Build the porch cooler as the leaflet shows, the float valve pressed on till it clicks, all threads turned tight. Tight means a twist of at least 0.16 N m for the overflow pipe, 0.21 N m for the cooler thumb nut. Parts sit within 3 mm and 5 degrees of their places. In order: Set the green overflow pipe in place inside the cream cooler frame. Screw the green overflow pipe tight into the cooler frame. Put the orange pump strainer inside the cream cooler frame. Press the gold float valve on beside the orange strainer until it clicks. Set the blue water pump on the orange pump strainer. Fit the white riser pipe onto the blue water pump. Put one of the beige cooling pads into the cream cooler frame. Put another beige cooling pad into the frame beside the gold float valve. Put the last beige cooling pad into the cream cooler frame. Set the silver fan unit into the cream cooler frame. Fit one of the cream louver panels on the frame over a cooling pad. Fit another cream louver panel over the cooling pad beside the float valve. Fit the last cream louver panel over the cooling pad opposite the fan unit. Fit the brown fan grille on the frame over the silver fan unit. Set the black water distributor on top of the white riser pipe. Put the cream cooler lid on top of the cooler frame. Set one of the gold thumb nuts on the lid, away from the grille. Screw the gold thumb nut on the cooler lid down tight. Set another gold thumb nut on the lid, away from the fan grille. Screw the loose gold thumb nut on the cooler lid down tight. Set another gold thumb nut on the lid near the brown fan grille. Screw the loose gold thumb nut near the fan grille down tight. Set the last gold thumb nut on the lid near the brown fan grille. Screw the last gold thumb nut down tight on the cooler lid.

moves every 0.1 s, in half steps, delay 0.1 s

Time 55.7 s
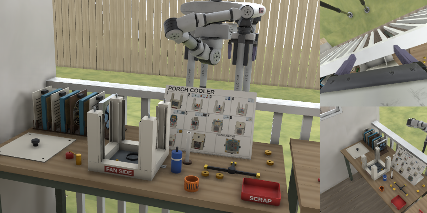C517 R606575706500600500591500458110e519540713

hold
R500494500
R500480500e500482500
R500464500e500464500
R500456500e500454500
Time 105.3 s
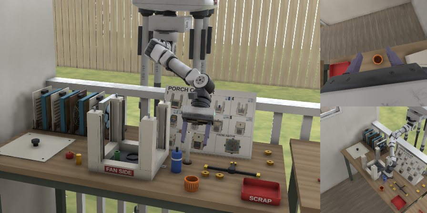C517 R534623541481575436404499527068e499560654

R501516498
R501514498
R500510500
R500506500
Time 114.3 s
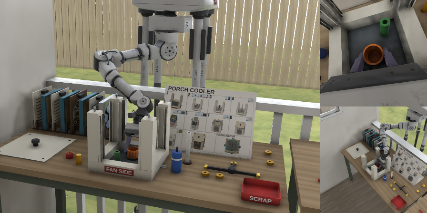C517 R477663601481574436404499528051e432582700

hold
hold
hold
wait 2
R500472500e498478499
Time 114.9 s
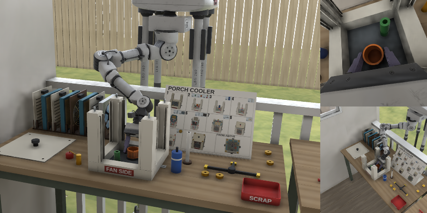C517 R477663601481575436404500528059e432582700

R500438500e496452500
R500400500e490426509
R500380500500500500479
R498368499500502500500e495408515
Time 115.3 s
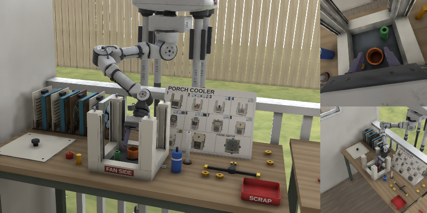C517 R477652601482575436404500528059e431574700

R494370499500504496500e497412521
R486388496499512487500e495434526
R474410495502522477500e495460526
R458432490503536464500e490488528
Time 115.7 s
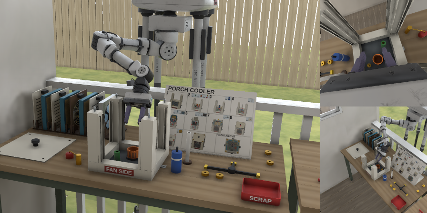C517 R476629600482575436405502530048e430557705

R445446486503548453500e489504526
R433460483506560443500e490514517
R426470480508568438500
R421474480511574437500
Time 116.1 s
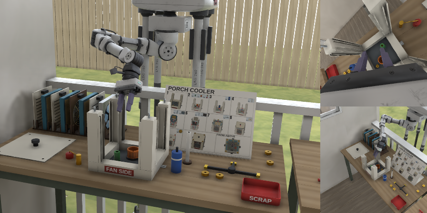C517 R467615598486580442421526555038e428556710

R421476480513578438500
R420476482515580441500
R422480483518582445500
R422488483518582449500
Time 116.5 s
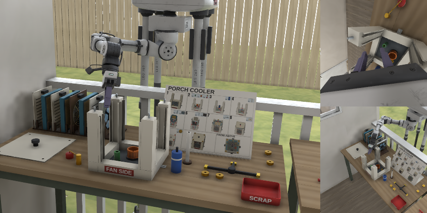C517 R449609594498590456485544589038e428561708

R425498482521580453500
R429510483521574457500
R437522485523568464500
R445542486519560471500
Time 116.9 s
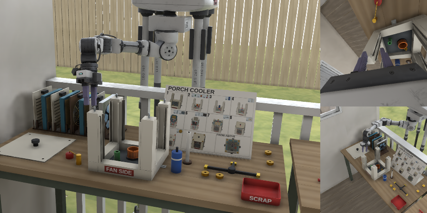C517 R434608591509594468548524584038e431562700

R453558488517552477500
R462584492514540484500
R472604494511530490500
R485622495507516494500
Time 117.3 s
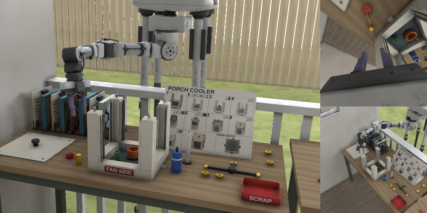C517 R425620588515596476579503562038e437568691

R494626499
R498612499500502500500
R498588499
R500556500
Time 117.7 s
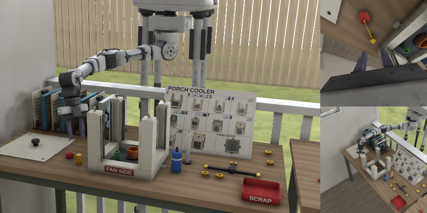C517 R423644588516596478583499556038e440580688

R502530501
R500512500
R498506499
hold
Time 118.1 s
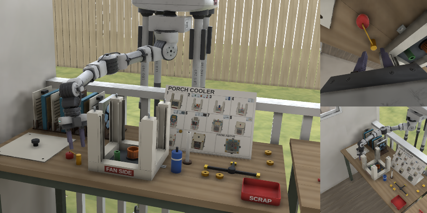C517 R423653588516596478583499555038e441584687

hold
hold
R503504497500492500500
R507510494500482500500
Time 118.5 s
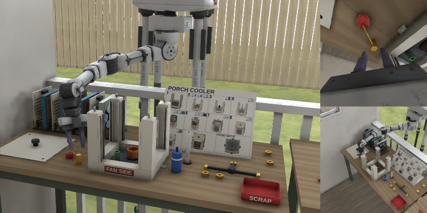C517 R423653588516596478583500556038e441584687

R509522491500478500500
R509532489499480502500
R506544492500488500500
R502550496500494500500
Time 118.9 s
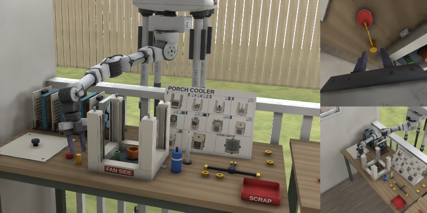C517 R424658586518596480574500567038e446586682

R500540500
R500526500499500502462
R498510499
R500504500
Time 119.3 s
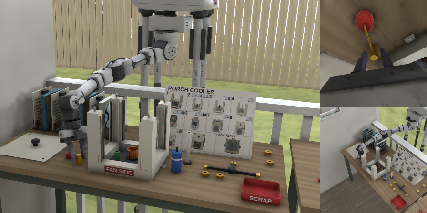C517 R424665586518596480573500568038e450590679

hold
hold
hold
hold
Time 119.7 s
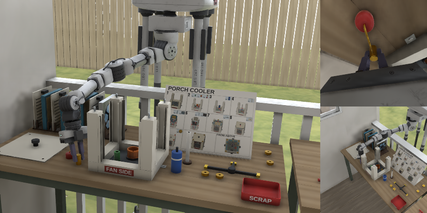C517 R424665586518596480573500568021e450590679

hold
R500474500
R500442500
R497402501
R502380501
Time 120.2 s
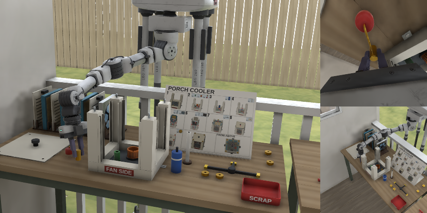C517 R424658586518596480574500568021e447588681

R500366500
R502366501
R505366502501496498500
R512370503501490498500
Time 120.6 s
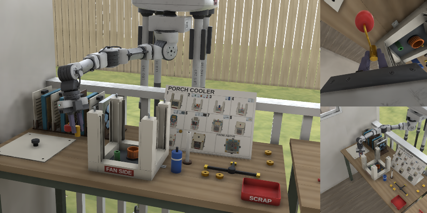C517 R425631586518596480574500568021e442575684

R527380508500476500500
R546396510500462500500
R563418515500446500500
R579442520502432501500
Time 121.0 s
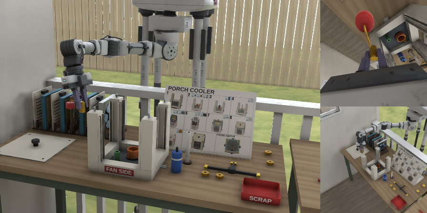C517 R430610587521596483562500578021e442563684

R594466525502420501500
R606484528500410500500
R610502529500406500500
R609514531501406498500
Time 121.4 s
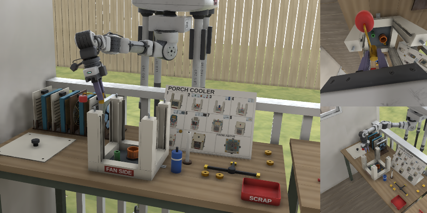C517 R448601592527596496513500599021e444559683

R607522530501406498500
R605528529500406500500
R600536527500410500500
R592548526500416500500e523510478
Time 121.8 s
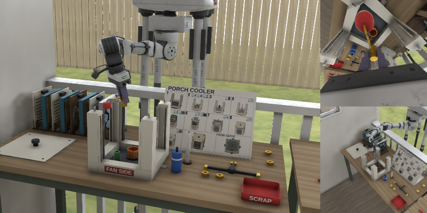C517 R472606599522596516442500581021e447561680

R581564521500426500500e523514478
R571578518500434500500
R557596515501448498500
R545614511500460500500
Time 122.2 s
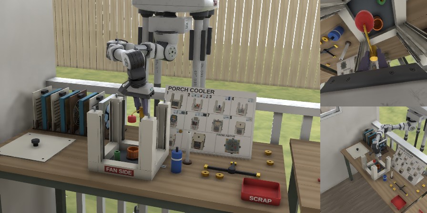C517 R488620603512596525409500542021e452565675

R527624508500474500500
R514622502498486499500
R504606500
R500584500
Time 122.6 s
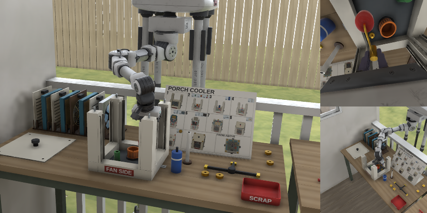C517 R494645605508596527403500526021e454576672

R500552500
R500526500
R500510500
R500506500
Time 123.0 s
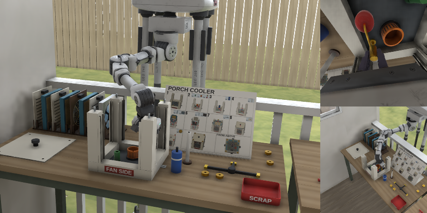C517 R494655605508596527404500526021e455582672

hold
hold
hold
R500508500
R500518500
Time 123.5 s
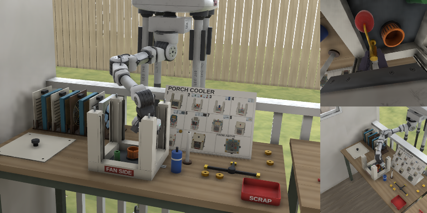C517 R494655605508596527404500527021e456583672

R500522500
R500516500
R500512500
R500516500
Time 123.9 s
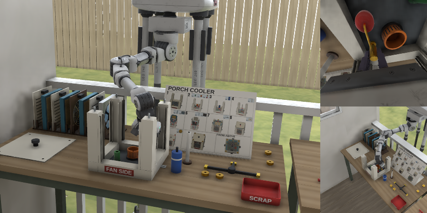C517 R494658605508596527404500527021e456584672

R500514500
R500516500
R500520500
R499518497
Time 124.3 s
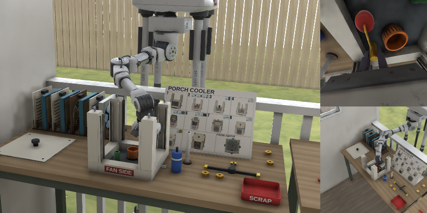C517 R494660605508596527404500527021e456585672

R499520497
R499524497
R498528499
R498530499
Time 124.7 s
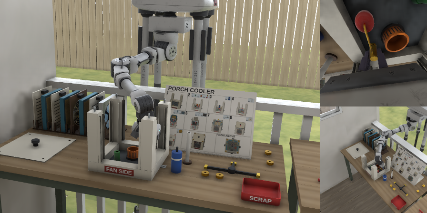C517 R494661605508596527404500526021e457586672

R498532499
R498534499
hold
R499528497
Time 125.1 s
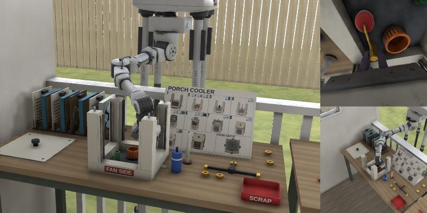C517 R494662605508596527404500526021e457586672

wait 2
R498518499
R498508499
R498502499
R499498497
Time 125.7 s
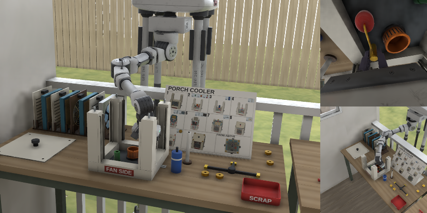C517 R494662605508596527404500526021e457586672

hold
R499496497
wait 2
R499498497500500500510
R499498497500500500508
hold
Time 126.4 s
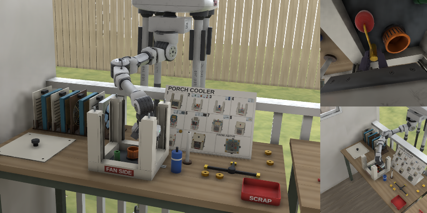C517 R494662605508596528404500526021e457586672

hold
hold
hold
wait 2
R499476502
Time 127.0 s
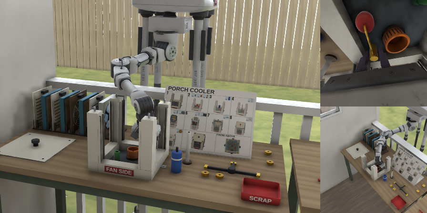C517 R493661605508596527404500526029e457586672

R499446502
R500412500
R503394497500500500529
R512388488497500501500
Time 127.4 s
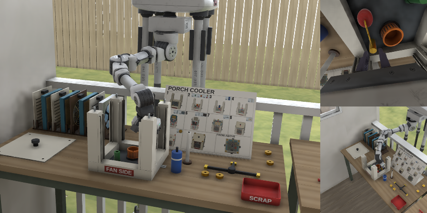C517 R493652605508596527404500526029e455581672

R527396475492500503500
R553424451487500505500
R575452431482500507500
R588472417477500507500
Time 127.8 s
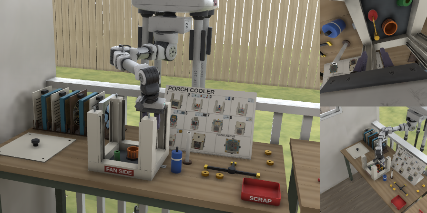C517 R499631599506597522404500527046e458570670

R589482415475500506500
R579500421478500505500
R566520435482502505500
R543544458488502503500
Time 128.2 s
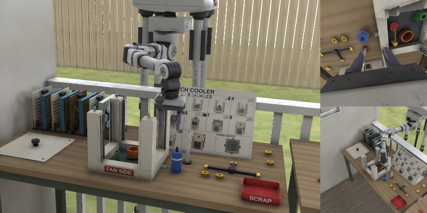C517 R514627585502600508404500527058e475567661

R521558479
R503546493497500501500
R501526498
R500512500
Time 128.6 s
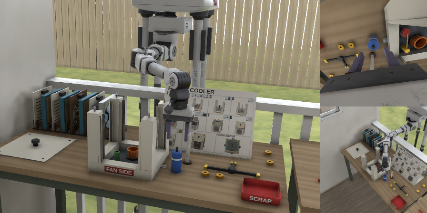C517 R522636577500600501404499527058e482571658

R500508500
hold
hold
hold
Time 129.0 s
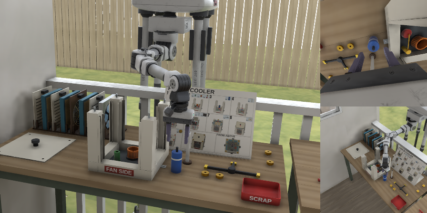C517 R522638577499600501404499527058e482572658

R500520500
R500540500
R500554500
R500552500
R500550500
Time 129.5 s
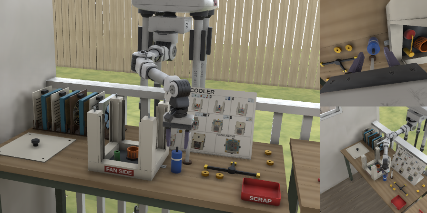C517 R522645577499600501404499527058e482575658

R500544500
R501530498
R503518499498500499479
R500508500
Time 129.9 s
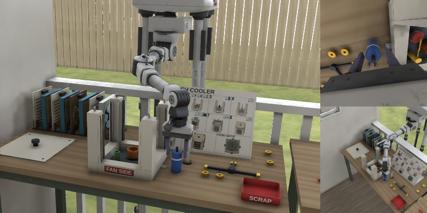C517 R522653577499600501404499527058e484580657

hold
R500500500
hold
hold
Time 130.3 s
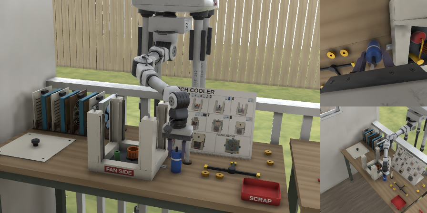C517 R522654577499600500404499527042e483580658

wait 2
R500476500
R500446500
R492410503
R480396511
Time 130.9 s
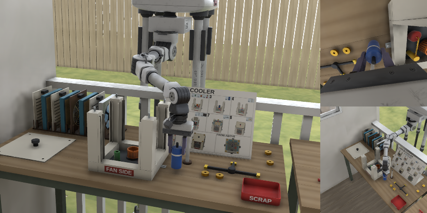C517 R522650577499600500404499527042e482578658

R451408526
R426438543
R402474557
R393496562e395502563
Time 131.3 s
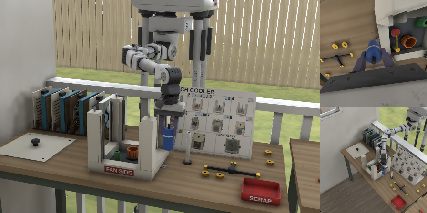C517 R511632583500600500404500527042e471568662

R390508565e403504566
R391510563e413502568
R400508558e423502569
R414508549e437506562
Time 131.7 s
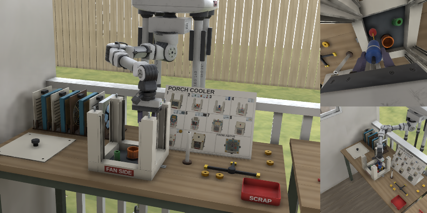C517 R489633596500600500404500527042e451568676

R441520535e462508542
R464532521
R485530509
R495514502
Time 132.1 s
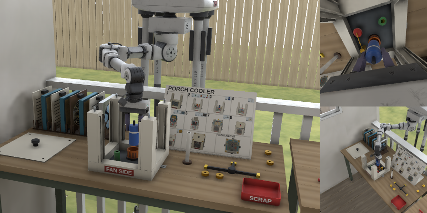C517 R478637602500600500404500527042e441570685

R499508502
R502506501
hold
hold
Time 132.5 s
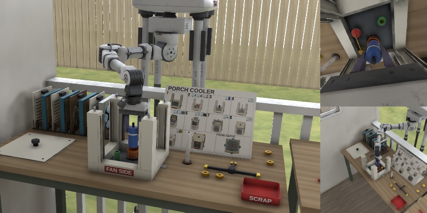C517 R477640603500600500404500527042e441571685

hold
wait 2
R500504500
R500510500
R500514500
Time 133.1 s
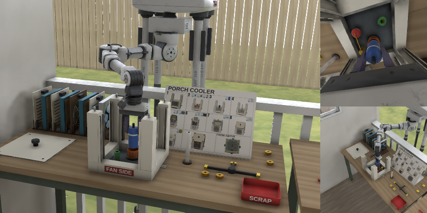C517 R478641603500600500404500527042e441572685

R501512498
R500510500
R500508500
R499506502
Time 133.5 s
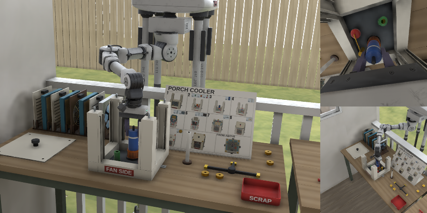C517 R478643602500600500404500527042e441573685

R500502500
hold
hold
R500512500
R500526500
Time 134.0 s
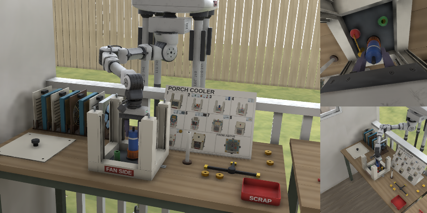C517 R478644602500600500404500527042e441574685

R500536500
R500532500
R500522500
R499512502
